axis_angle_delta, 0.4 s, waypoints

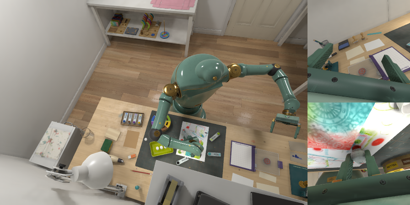R 397 -208 786, -61 2 -79, -5 -100 1, 27. L 622 323 1003, 69 -70 -20, -68 -53 -51, 110. Base. Camera 665 -459 2060, -46 7 -89, 32 94 -9

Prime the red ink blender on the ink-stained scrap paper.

right position: 0.1 -0.1 2.3; rotation: 0.95 -0.30 -0.03 0.3; gripper: 0.0
left position: -0.3 -2.2 -0.9; rotation: 0.48 0.31 -0.82 3.6; gripper: 7.0
base: 0.0 0.0 0.0
